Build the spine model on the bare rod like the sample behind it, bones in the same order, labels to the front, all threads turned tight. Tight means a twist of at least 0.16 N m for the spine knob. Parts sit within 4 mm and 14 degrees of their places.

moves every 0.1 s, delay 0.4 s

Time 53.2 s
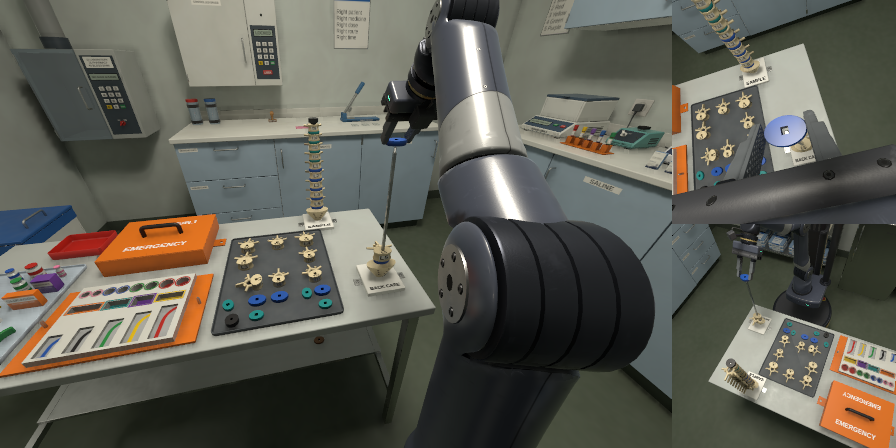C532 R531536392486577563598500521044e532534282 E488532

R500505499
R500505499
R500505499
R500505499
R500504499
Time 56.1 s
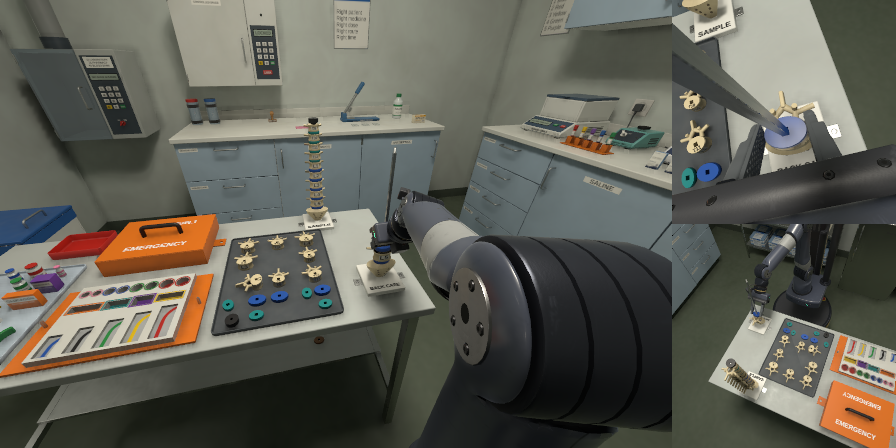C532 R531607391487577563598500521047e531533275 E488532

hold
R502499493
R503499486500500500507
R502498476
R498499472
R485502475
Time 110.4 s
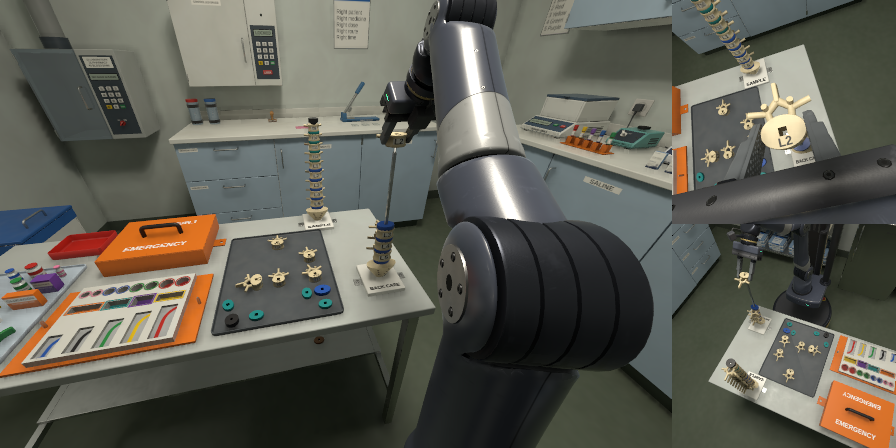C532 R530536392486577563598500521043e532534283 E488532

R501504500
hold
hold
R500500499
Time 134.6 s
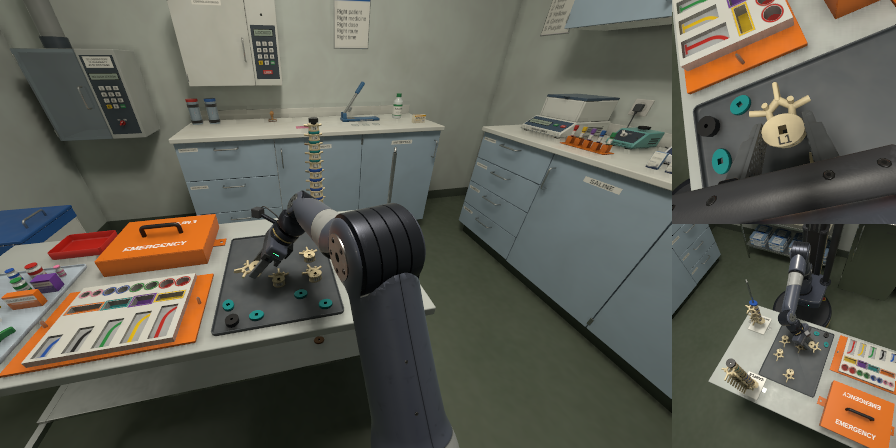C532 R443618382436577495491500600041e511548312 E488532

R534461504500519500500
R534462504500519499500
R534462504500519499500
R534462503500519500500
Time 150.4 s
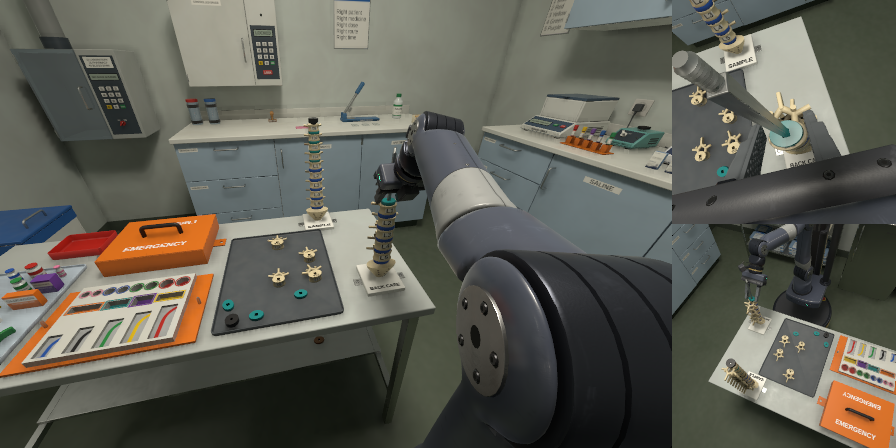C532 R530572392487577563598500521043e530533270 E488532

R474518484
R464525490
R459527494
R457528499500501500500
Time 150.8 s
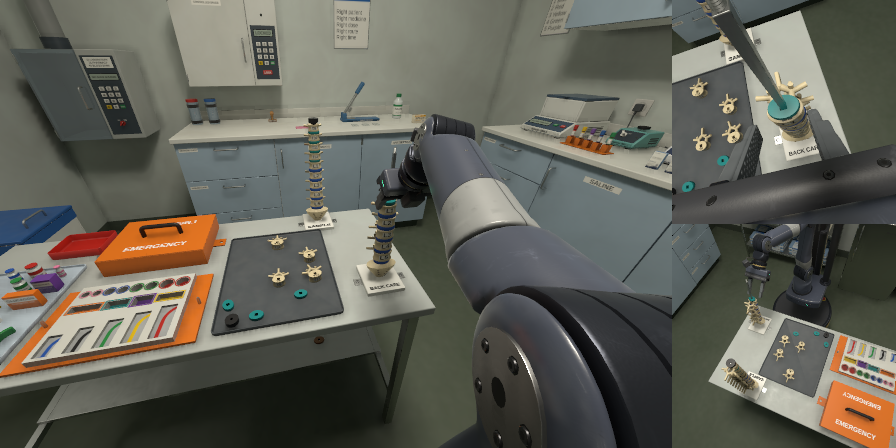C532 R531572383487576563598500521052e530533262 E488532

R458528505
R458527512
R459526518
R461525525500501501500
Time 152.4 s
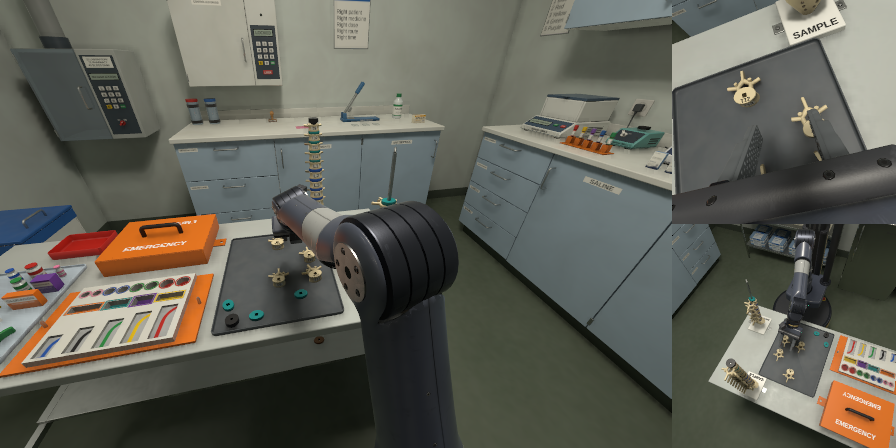C532 R465614411488577563598500518052e508545305 E488532

R487507511
R495502505
hold
hold
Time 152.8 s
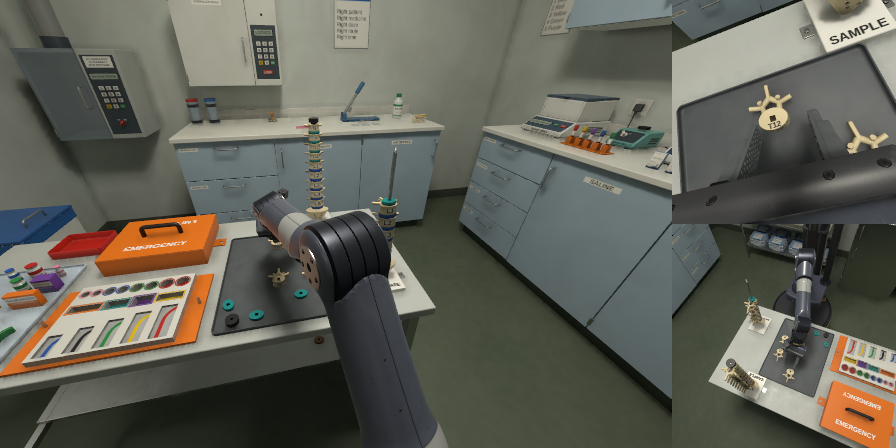C532 R453622423489577563598499517052e501554315 E488532

R501498499
R501499500
R500503502500498500500
R500509503500497500500
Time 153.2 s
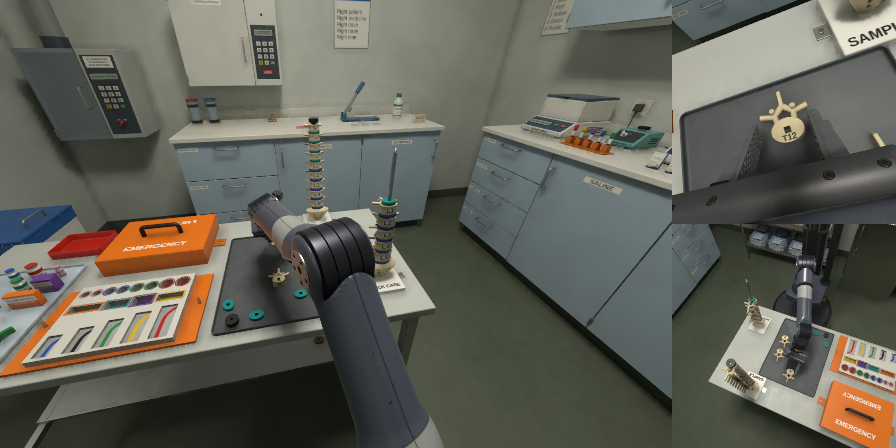C532 R449624426489577563598499517052e498557319 E488532

R500516504500497501500
R500520503
R501518501500499500500
R501510500
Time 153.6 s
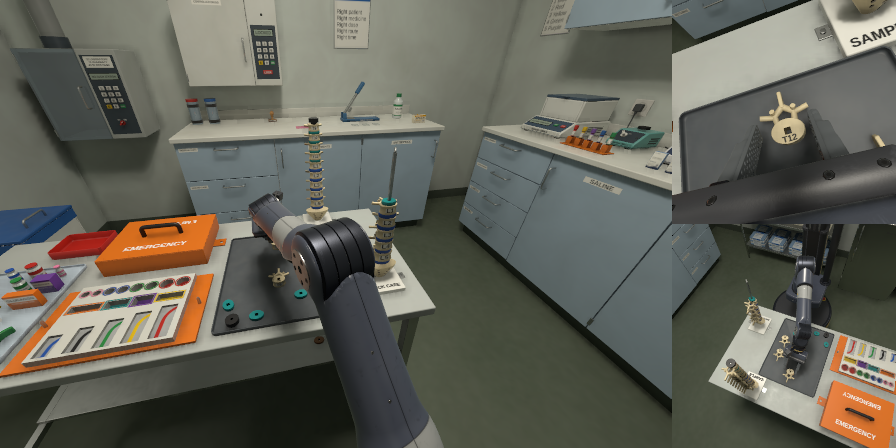C532 R449625427488577563598499519052e498558319 E488532

hold
R500500499
R500499499500500500481
hold
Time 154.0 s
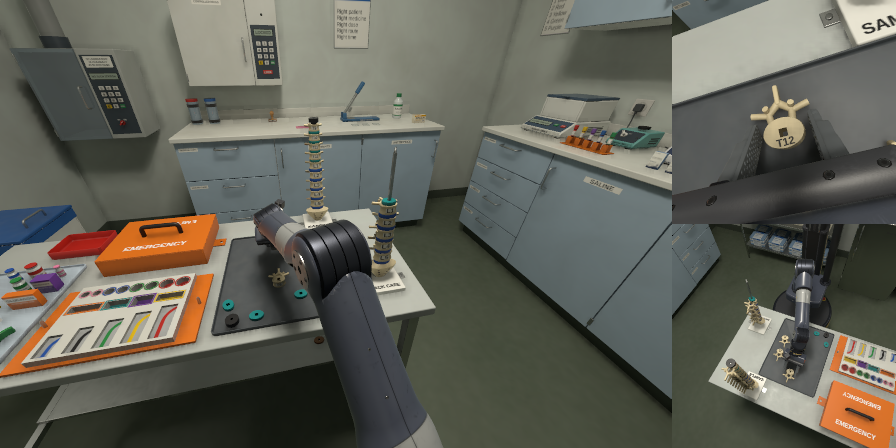C532 R449633428486577563598500522052e497560321 E488532

hold
hold
R501497499
R501491499
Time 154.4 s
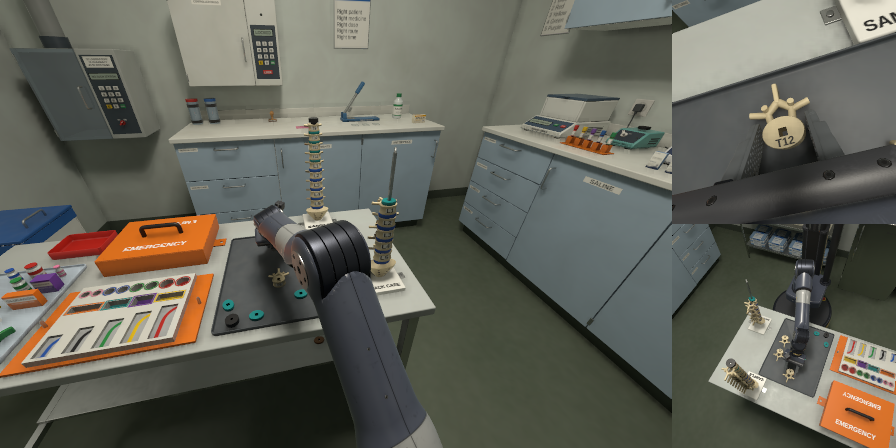C532 R448633428486577563598500522042e497561322 E488532

R502482499500500500490
R504467497
R508453495
R515449491
R522449487
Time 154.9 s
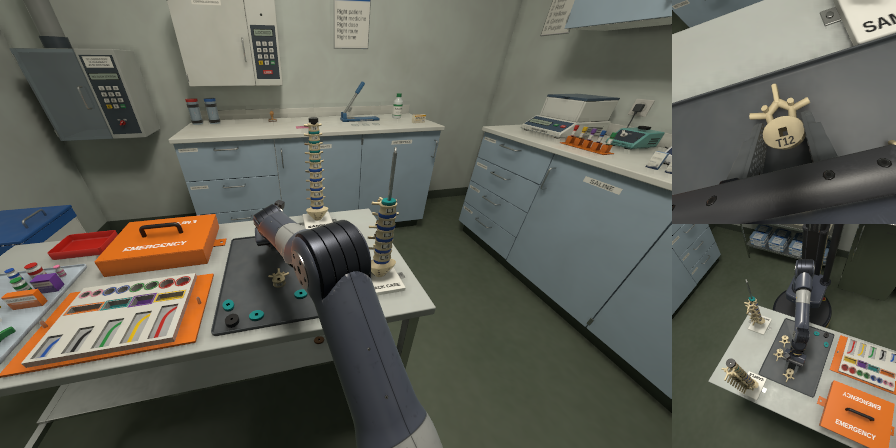C532 R449632428486577563598500522039e497560322 E488532

R529452484
R532456482
R534458481
R535457480
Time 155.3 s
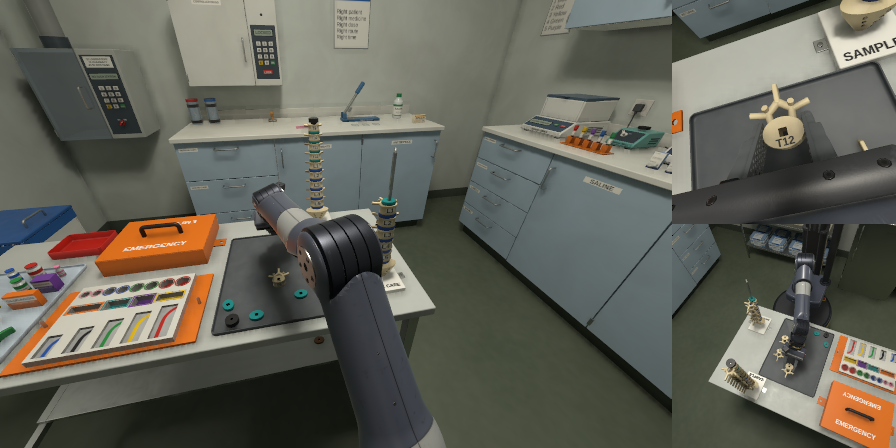C532 R452615426486577563598500522039e501554317 E488532

R534457480
R534457481
R534457481
R534458481
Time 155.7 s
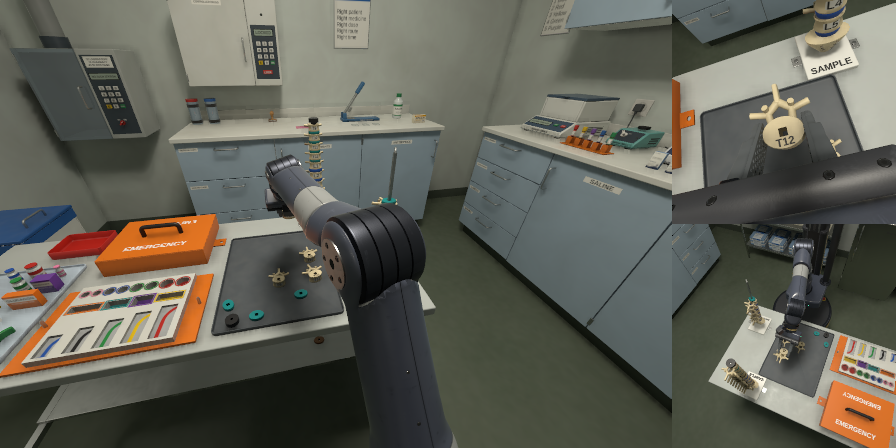C532 R465595419486577563598500522039e510545306 E488532

R534458480
R534458481500500501500
R534457481
R534457481
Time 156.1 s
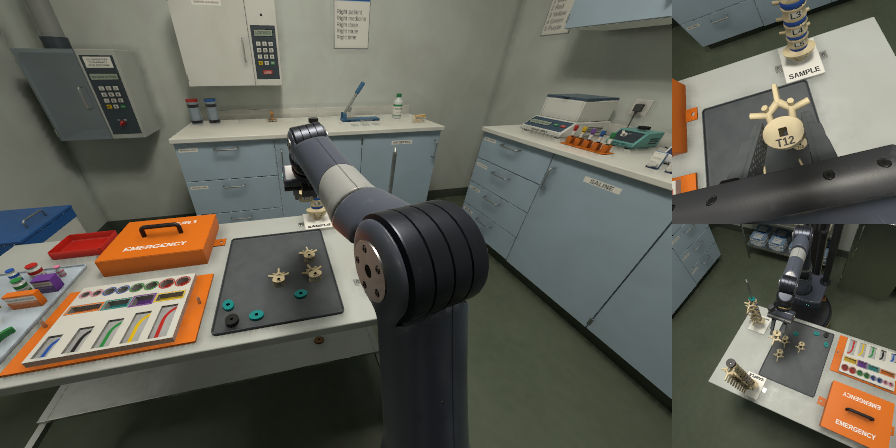C532 R479577411487576563598499522039e518539295 E488532

R533458481
R534459481
R538462482
R542468485
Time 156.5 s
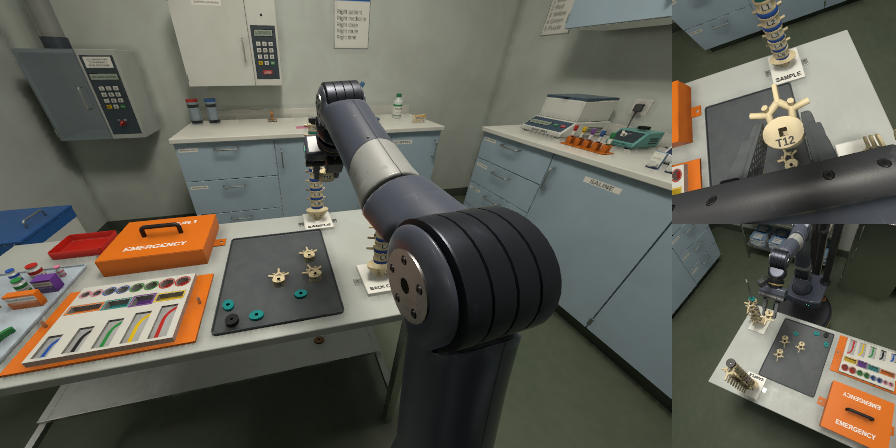C532 R494559403486576563598500522039e524535287 E488532

R546480489
R547490494
R537498498
R524502500
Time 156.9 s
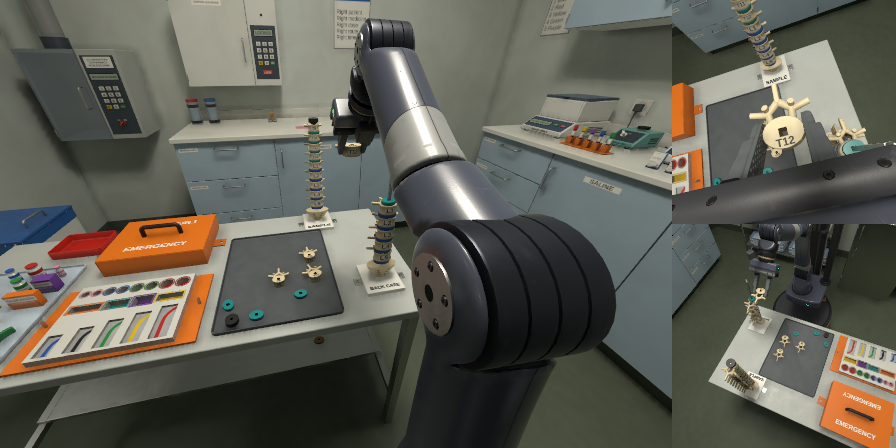C532 R509541395486576563598500521039e528534283 E488532

R511502501
R503501500
hold
hold
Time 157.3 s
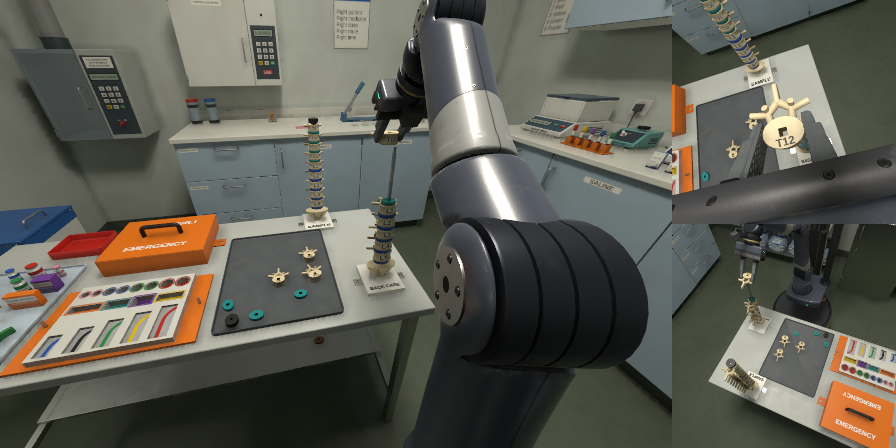C532 R528535392486576563598501521039e531534283 E488532

hold
R500502500
R500504499
R500505499
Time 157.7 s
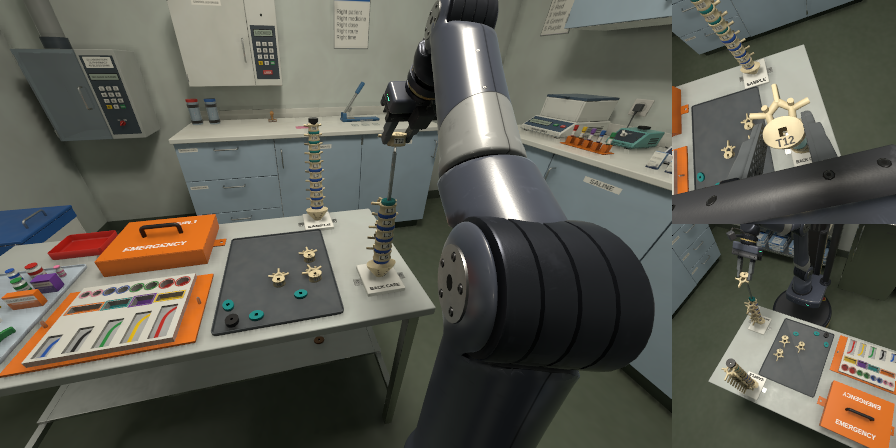C532 R531536392486576563598500521039e532534282 E488532

R500505499
R500506500
R500505500
R500503499
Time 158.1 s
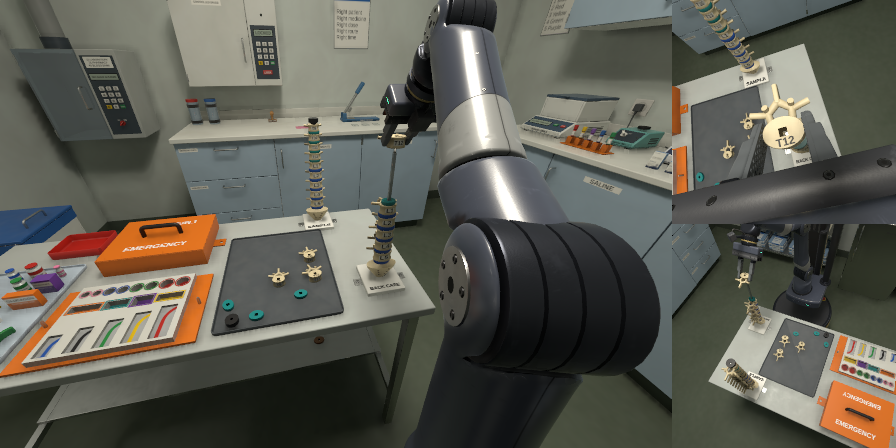C532 R530537392486576563598500521039e532534282 E488532

hold
hold
R501500500
hold
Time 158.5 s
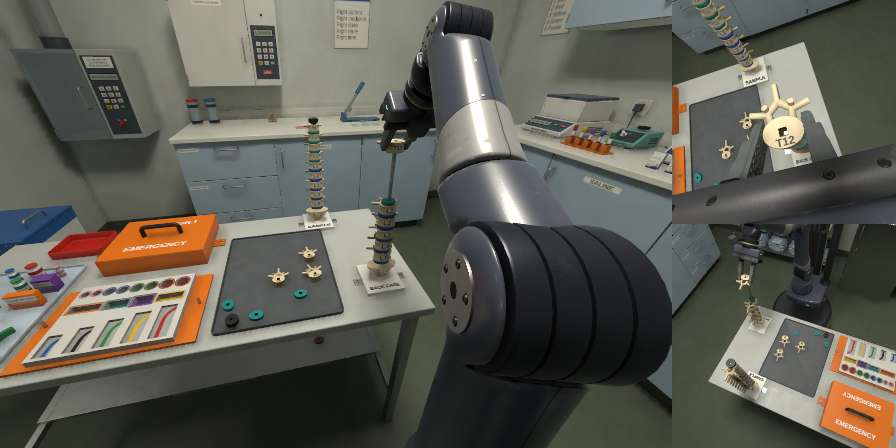C532 R530540392486577563598500521039e531534280 E488532

R501504500
R500510500
R500520499
R500530500
R500539500
R500544500
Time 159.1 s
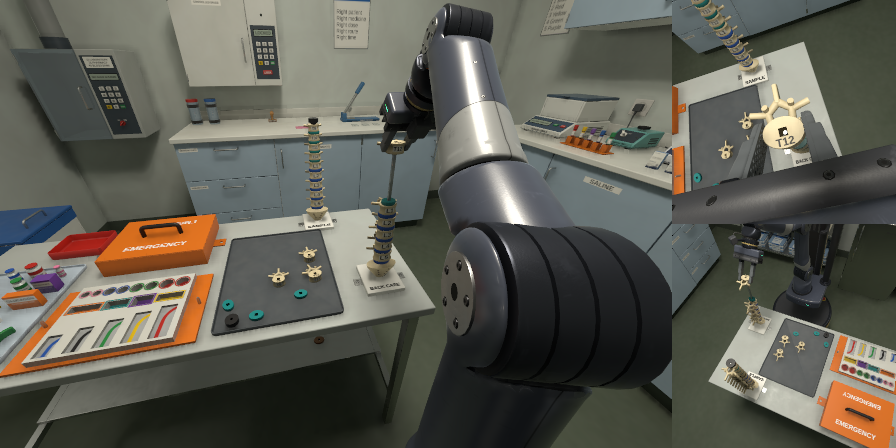C532 R530541392486576563598500521039e531534279 E488532

R501540499
R501533499
R500523499
R500513500500500500510
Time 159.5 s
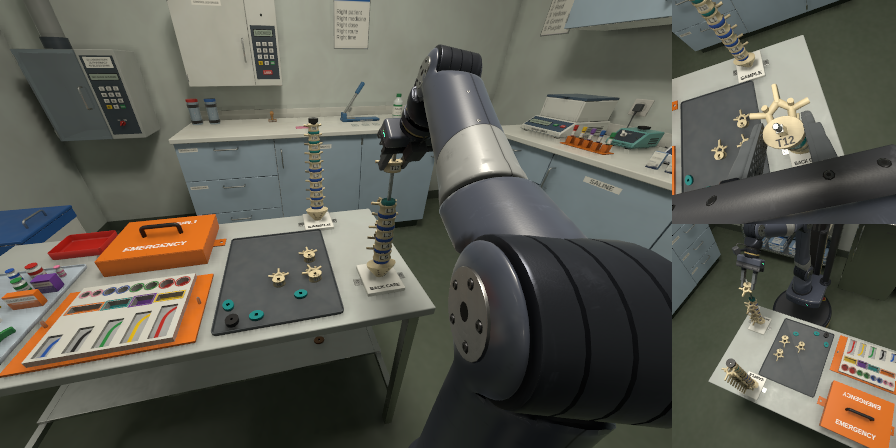C532 R530556392486576563598500521039e531533273 E488532

R500505500500500500509
hold
hold
hold
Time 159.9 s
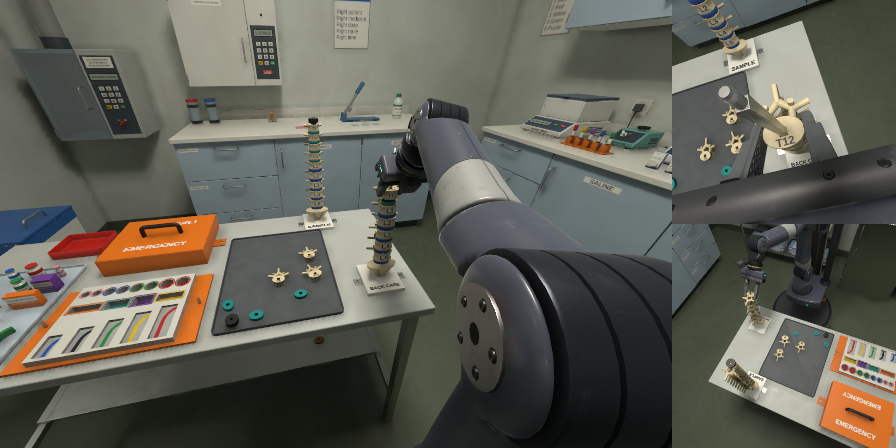C532 R530568392486576563598500521039e531533271 E488532

hold
R501505499500500500508
R501511498500502500500
R501517497500503500500
R501522497500504500500
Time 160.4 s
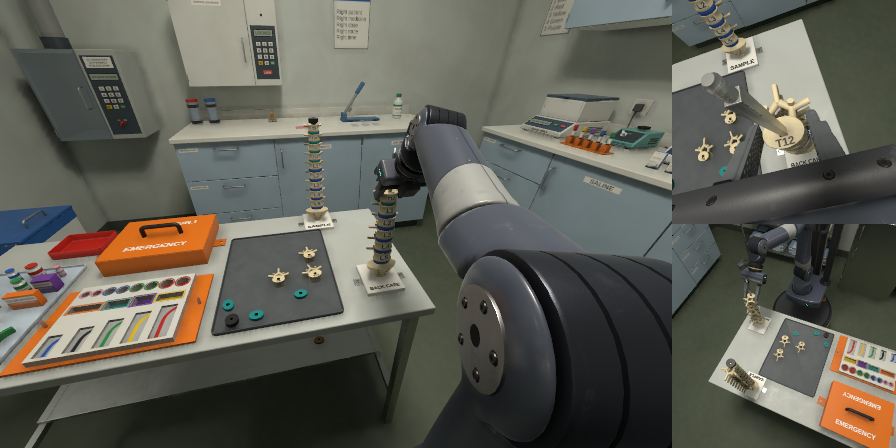C532 R530569392486576563598500521048e531533271 E488532

R502525499500505500500
R501526501500505500500
R500521502500504500500
R500515502500503500500
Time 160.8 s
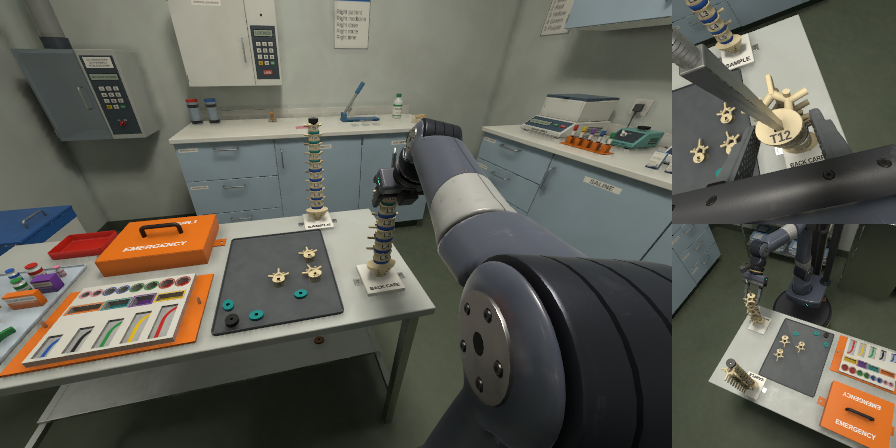C532 R531575391488576563598500518056e530533270 E488532

R500507501
hold
hold
R501499500500500500484
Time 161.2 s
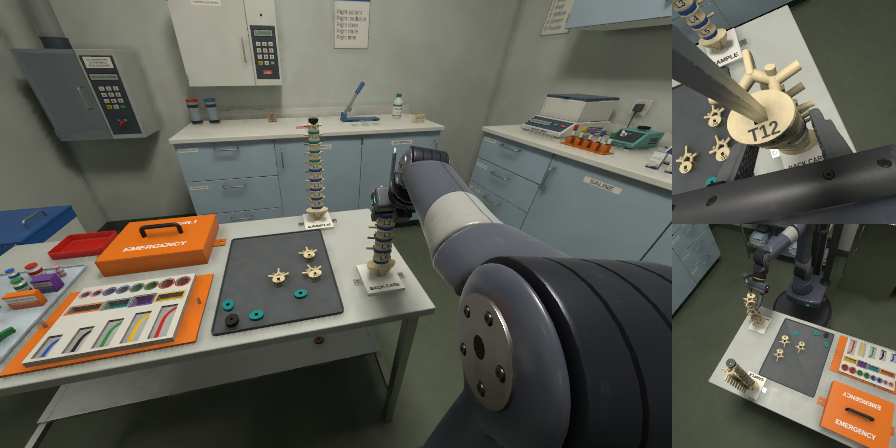C532 R531585392492576564599500512056e530533270 E488532

hold
R500500500
hold
hold
hold
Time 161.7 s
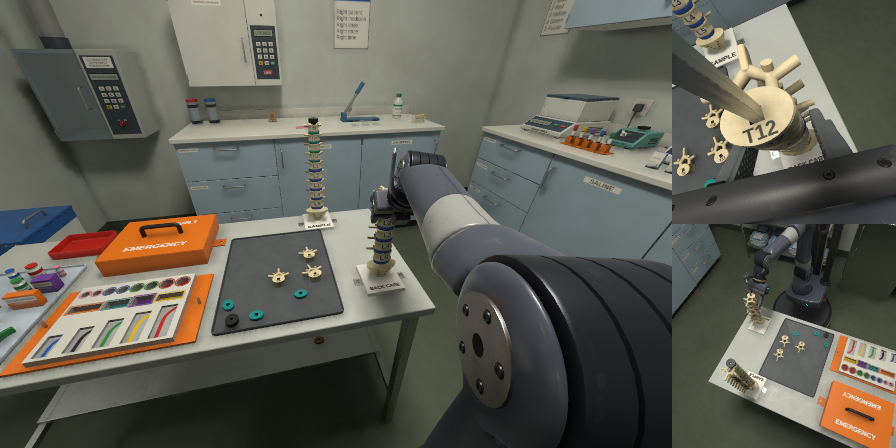C532 R531586392493576564599500511052e530533270 E488532

R500500500499499500494
R500500500500496500500
R500500500500493500500
R500500500500492500500
R500500500500494500510
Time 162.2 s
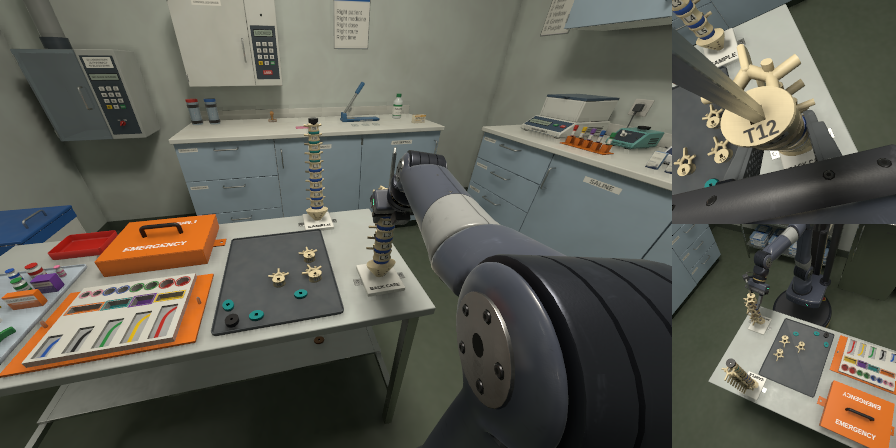C532 R531586392493577564599500511044e530533270 E488532

hold
hold
hold
hold
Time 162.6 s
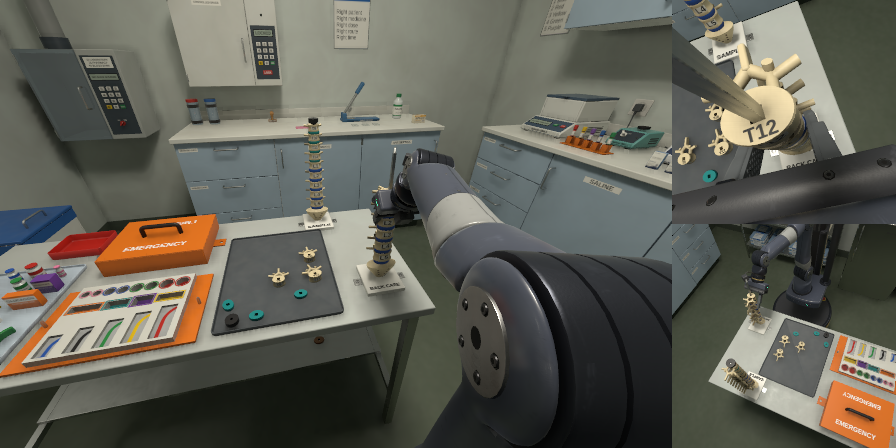C532 R531586392486576563598500521048e531533271 E488532

hold
R502499493
R503499485
R502499476
R498502471500500500490
R484509475
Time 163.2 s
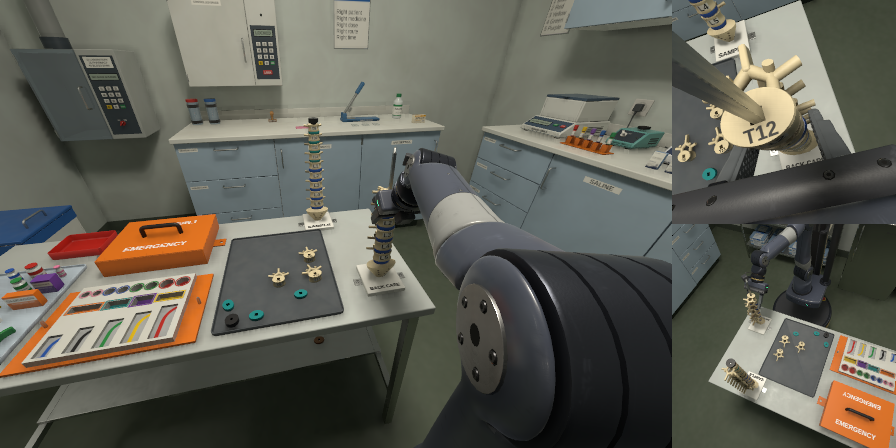C532 R531586392486577563598500521054e531533271 E488532

R470516483
R460521489
R456525491
R455528492
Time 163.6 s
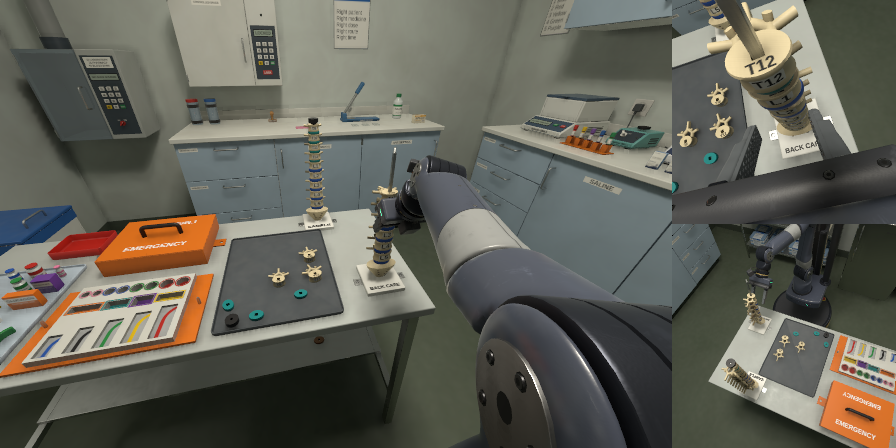C532 R530587381486576563598500521050e530533262 E488532

R456529493
R457530494
R458532496500500500500
R459534497
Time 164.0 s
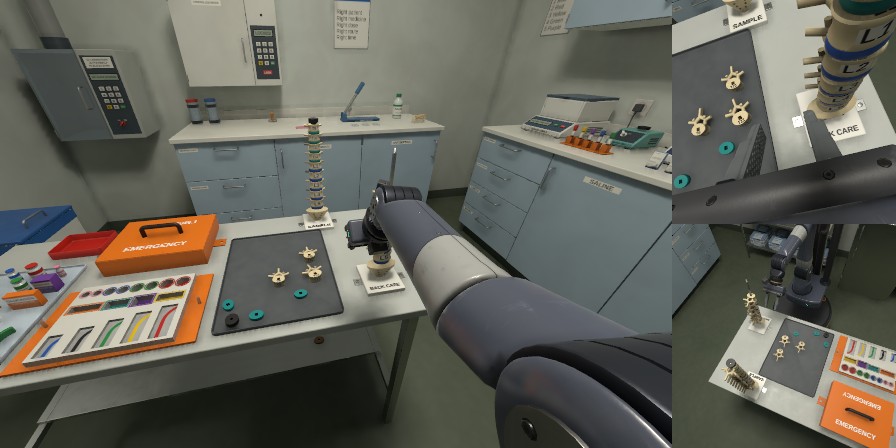C532 R512596376486576563598500522044e531533257 E488532

R460534498
R462533498
R466529499500501500510
R475522499
